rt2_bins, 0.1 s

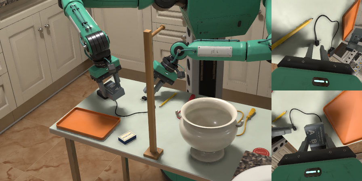R 405 -529 92, -8 16 -98, 48 -86 -18, 55. L 350 -375 31, 9 -63 -77, 11 -76 64, 24. Camera 1695 -558 825, -86 8 -50, 13 99 -6

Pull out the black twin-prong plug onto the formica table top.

0 137 117 127 126 125 140 152 129 137 139 128 128 128 181
